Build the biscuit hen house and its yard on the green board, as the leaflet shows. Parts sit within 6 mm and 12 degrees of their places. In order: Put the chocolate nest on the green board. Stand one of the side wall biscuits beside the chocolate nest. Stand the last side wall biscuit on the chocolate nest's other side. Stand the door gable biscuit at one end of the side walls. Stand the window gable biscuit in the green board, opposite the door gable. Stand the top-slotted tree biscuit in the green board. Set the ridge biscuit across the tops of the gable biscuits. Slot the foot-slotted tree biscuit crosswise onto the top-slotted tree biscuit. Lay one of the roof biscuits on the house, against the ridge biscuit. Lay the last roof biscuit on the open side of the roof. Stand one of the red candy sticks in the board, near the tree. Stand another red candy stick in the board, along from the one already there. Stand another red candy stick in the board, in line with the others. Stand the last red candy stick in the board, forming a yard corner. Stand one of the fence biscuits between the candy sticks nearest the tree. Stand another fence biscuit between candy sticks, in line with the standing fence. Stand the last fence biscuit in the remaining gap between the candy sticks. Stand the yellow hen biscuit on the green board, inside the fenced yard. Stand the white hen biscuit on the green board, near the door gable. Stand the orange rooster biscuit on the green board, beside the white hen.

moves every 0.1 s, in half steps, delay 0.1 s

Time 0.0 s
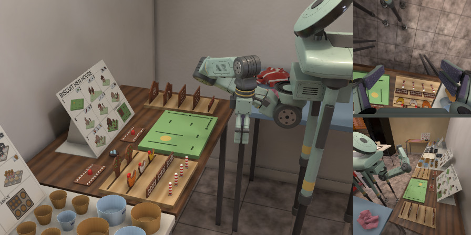C526 R557678579500600500485500401120e531651659

hold
B505502495
B516508481
B530515464
B541520453
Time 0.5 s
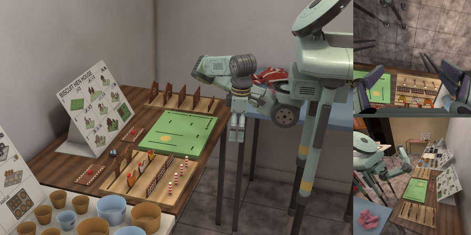C526 R551678582500600500482500402120e529651661

B543521452
B537518458
B523512473
B509504489
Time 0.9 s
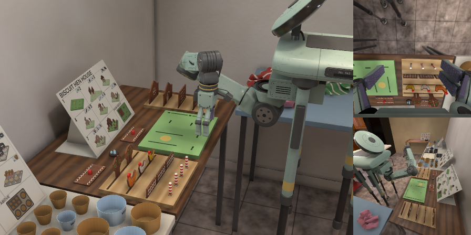C526 R525679594500600500468500405120e513652677

hold
hold
hold
hold
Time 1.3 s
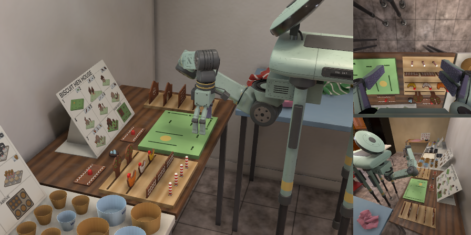C526 R525678594500600500468500405120e514651677

hold
R477486509500500500468
R452476518e514486520
R426490528e520488533
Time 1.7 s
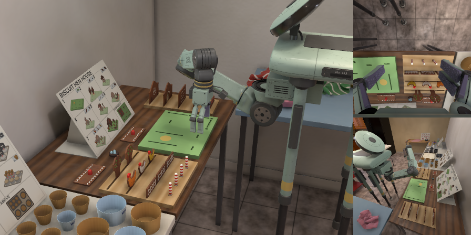C526 R520676596500600500468500405114e515650679

R411514534e514506536
R403530537e516506538
R401536537e510508531
R403536537
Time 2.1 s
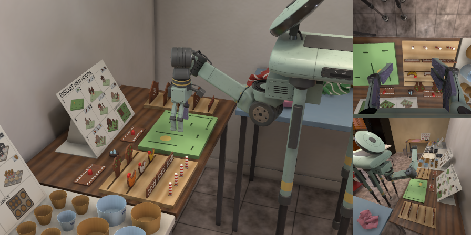C526 R503680603501600500468500405088e517651685

R403538537
R405540535e506506515
R405538535e507498509
R403536537e496512502
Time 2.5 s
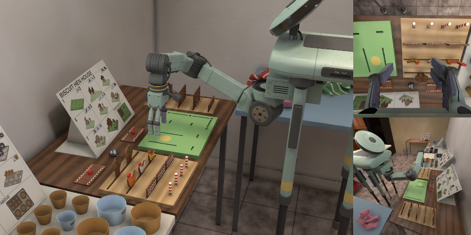C526 R480689611501600500468500405088e518655688

R401538537
R405540535
R407542533500500502468
R407546533
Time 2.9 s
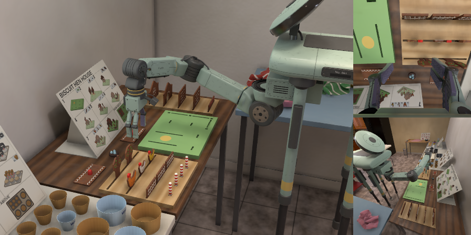C526 R459697620501600500468500405088e514660686

R410552532
R418560529
R429568526
R450568516
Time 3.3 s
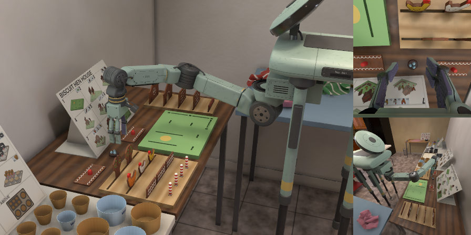C526 R441709626501600500468500405058e510667681

R471560509
R488534501
R496512500
hold
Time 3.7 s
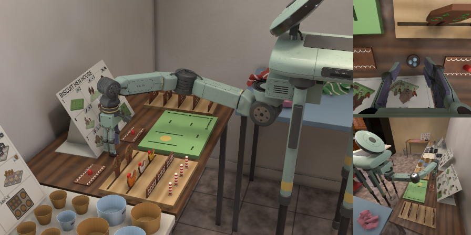C526 R437718627501600500468500405056e509671681

hold
hold
R500518498
R500536496
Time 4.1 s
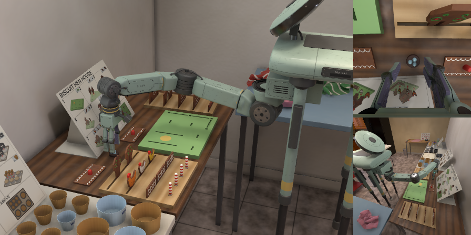C526 R437718627500600500468500405056e509671681

R500538496
R500528498
R500514498
hold
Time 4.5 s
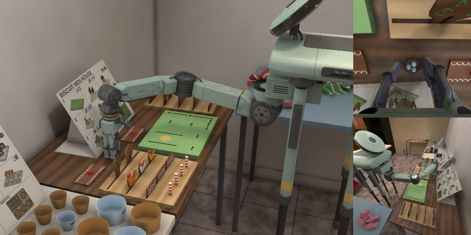C526 R437725627500600500468500405056e508675682

hold
R500500500500500500482
hold
hold
hold
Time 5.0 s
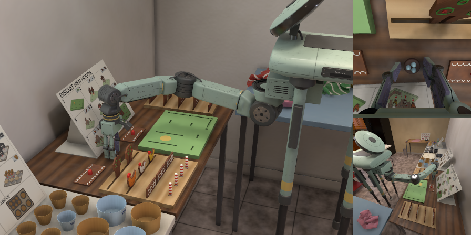C526 R437725627500600500468500405046e508675681

hold
hold
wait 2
R507480505
R517462510
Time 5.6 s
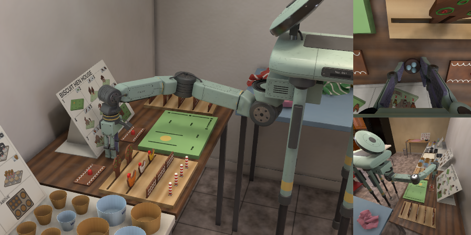C526 R438725627500600500468500405038e509674682

R543454525
R568460538
R585468548500498500500
R593478551
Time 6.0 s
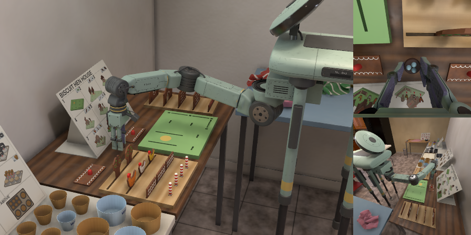C526 R449716633499600500468500405038e516670695

R594486553500498498500
R596488556e572480577
R594490553e578468570
R595492551500498498500e581476566
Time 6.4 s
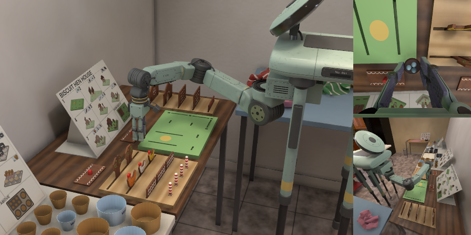C526 R469713644499600500469500405038e532666712

R593504551
R581518546
R555530531
R527536513
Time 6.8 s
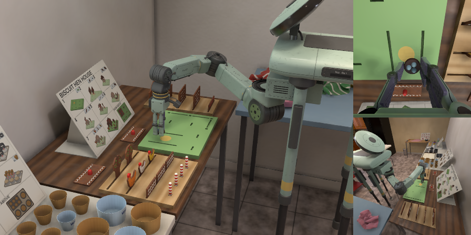C526 R486714653498600500470500405038e544666721

R509526505
R504510500
hold
R500500500
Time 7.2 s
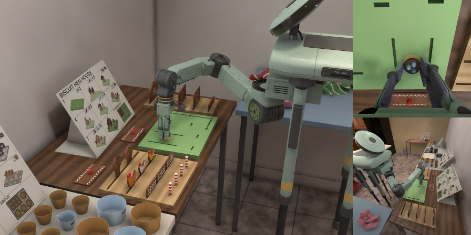C526 R489719655499600500470500405038e547668724

hold
R498502500
R498504498500498498500
R498506498
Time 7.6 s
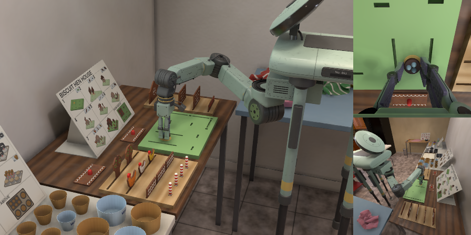C526 R489719655500600500470500405038e547669724

R500506498
R500504500
R500504500
R500506500
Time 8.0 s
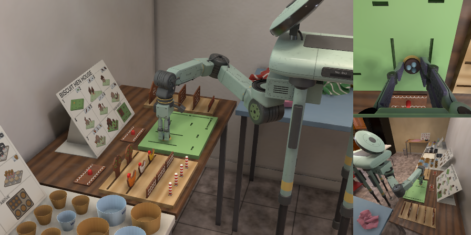C526 R489720655500600500471500404038e546669724

R500506500
hold
hold
R500502500500500500517
hold
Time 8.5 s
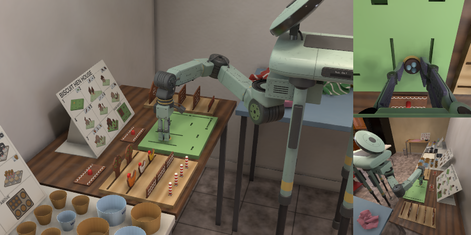C526 R489721655500600500471500404038e546669724

hold
hold
hold
hold
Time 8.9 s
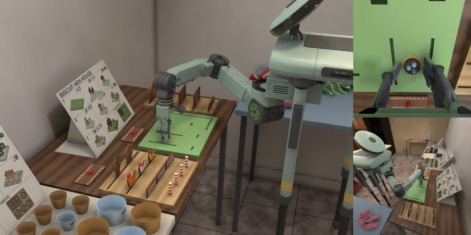C526 R489721655500600500471500404056e546669724

hold
hold
R500476500500500500489
R504450504
R513436528
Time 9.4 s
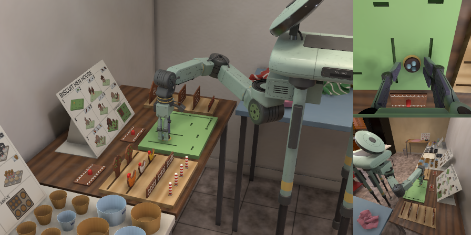C526 R489716655500600500471500404049e547667723

R520438551500504500500
R520456553500516502500
R515480540502528502500
R514488538502536502500
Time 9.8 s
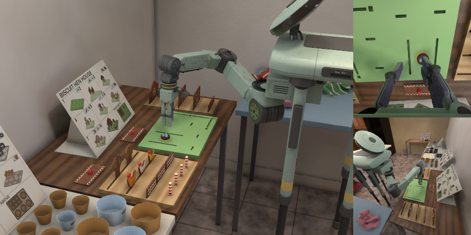C526 R493706665499600501460500408045e557663727

R517488542502536502500
R522488553502536504500
R525490561504536504500
R527488566504536502500
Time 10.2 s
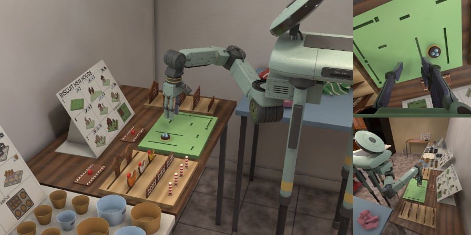C526 R497704674496600502439500420045e565662730

R527488566504536502500
R528488568504536502500
R528488568504534502500
R526488570504536500500
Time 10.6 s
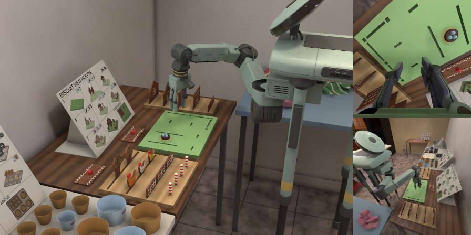C526 R504701691495600506419500442045e582660733

R526488568504536500500
R528488570504536500500
R528488568504536502500
R528488568504536502500
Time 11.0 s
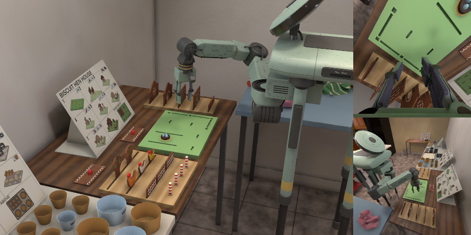C526 R510698706496599510406500466045e594659733

R528488570504536500500
R528488568504534498500e539484491
R529490566506536499500
R524490557506536501500
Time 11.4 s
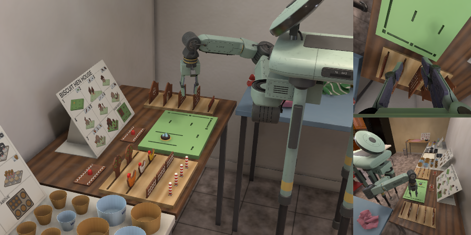C526 R516696720499599513400500492045e603656731

R520492551504536500500
R517496540504536498500
R514498536504534498500
R517500542504528500500
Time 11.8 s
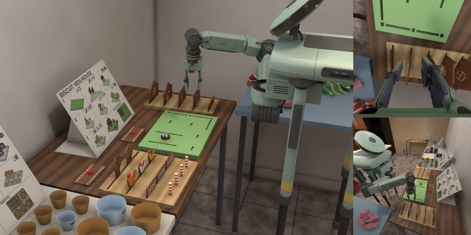C526 R520695730503599515402500519045e606654729

R522506551504520500500
R520522549
R514532536
R508524521
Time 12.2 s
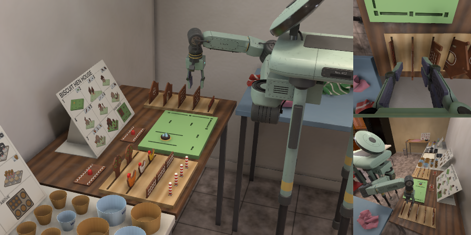C526 R524698739505599517404500528045e609655729

R503508506
hold
R500500500500502500500
hold
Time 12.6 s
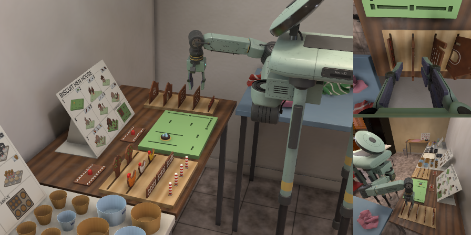C526 R525700740505599517404500528045e611657730

hold
R496524500
R494546501
R496550502
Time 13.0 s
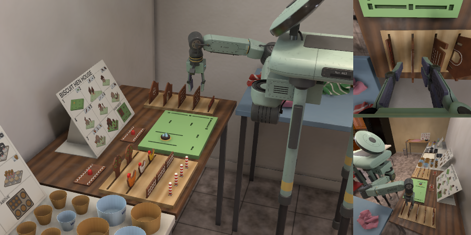C526 R524705740505599517404500529045e610659731

R498538500
R500522500
hold
hold
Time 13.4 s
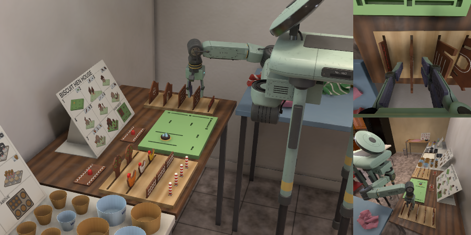C526 R524710741505599517404500529045e610661731

R500500498500500500463
hold
R500500500
hold
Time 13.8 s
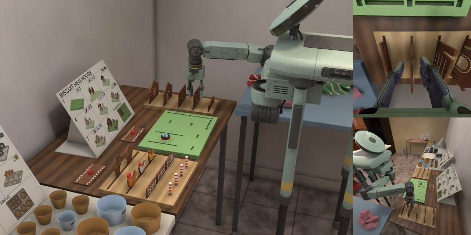C526 R524710740505599517404500529031e610661731

hold
hold
hold
hold
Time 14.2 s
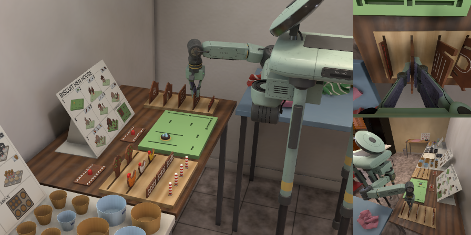C526 R524710740505599517404500528006e610661731

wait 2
R500476498
R499454494
R491444475500494500500
R485448458500486500500
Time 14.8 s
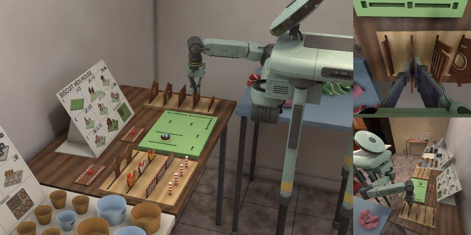C526 R524704739505599517404500528006e609658730

R480460445502476500500
R481474441502468500500
R478482433500462498500
R475484425500462498500
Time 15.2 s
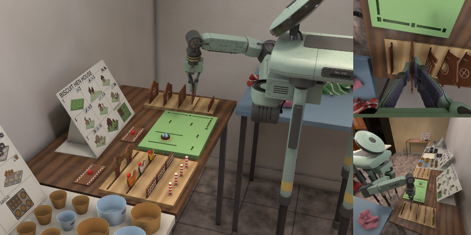C526 R519696727501598518400499508006e605654730

R471484418500462500500
R471486418500462500500
R471490418500462500500
R471492420500464502500
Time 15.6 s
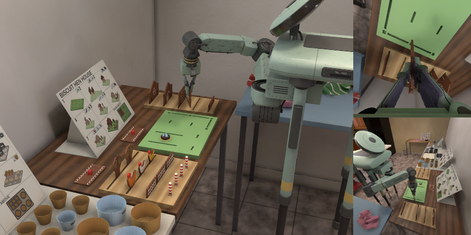C526 R513693710496598519402500480006e596653730

R471494418500462502500
R472494416500460500500
R471496418500464500500
R471498418500464500500
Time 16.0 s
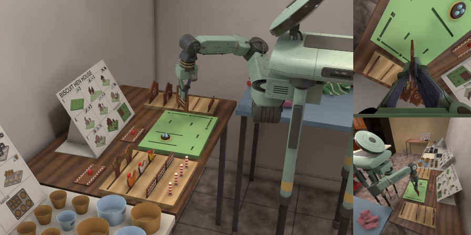C526 R507692692491598518412500453006e584651729

R473502418500462500500
R472504416500462502500
R471506418500462502500e439494485
R471506418498462500500e438494481
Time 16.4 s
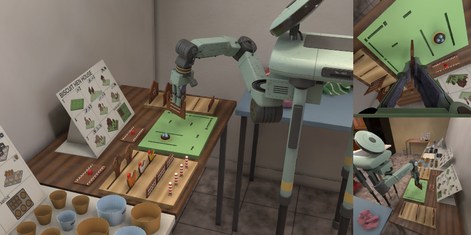C526 R501692674485598515429500430006e571650727

R473508418498462500500
R471512418500462502500
R474514427500462502500
R479516437500464502500
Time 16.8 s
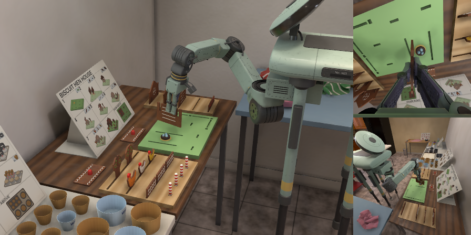C526 R495694658482598511449500414006e560649723

R481524441500470502500
R482534448500478502500
R488544464498488502500
R494546481498496500500
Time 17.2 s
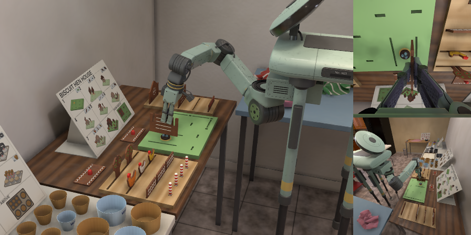C526 R490701644479598506470500405006e547653718

R498528496
hold
hold
hold
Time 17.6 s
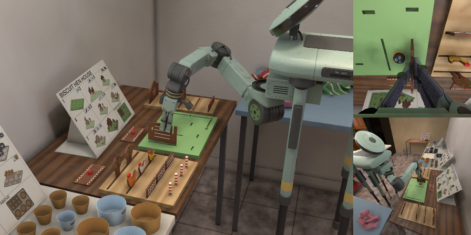C526 R490706643480598506470500405006e546654718

hold
R500502498500498500500
R498504498
hold
R500502500
